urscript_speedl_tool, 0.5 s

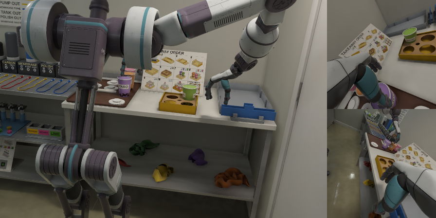R 311 509 1540, 0 100 -1, -74 0 68, 82, tips 21 7 153, 30 109 155, 6 109 155. L -166 484 1884, 0 100 1, -79 1 -61, 102, tips 21 3 153, 30 -119 155, 6 -120 155. Base. Camera 1452, 2 35 93, 100 -6 0

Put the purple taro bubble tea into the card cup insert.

speedl(in_tool([0.000, 0.000, 0.000, 0.00, 0.00, 0.00]), a=5) # right
rq_move(79) # right
set_thumb([0.000, 0.000, 0.000]) # right
set_index([0.000, 0.000, 0.000]) # right
set_middle([0.000, 0.000, 0.000]) # right
speedl(in_tool([-0.059, 0.033, 0.009, -0.01, -0.02, 0.00]), a=5) # left
rq_move(37) # left
set_thumb([0.000, 0.000, 0.000]) # left
set_index([0.000, 0.000, 0.000]) # left
set_middle([0.000, 0.000, 0.000]) # left
set_base([0.000, 0.000, 0.000])
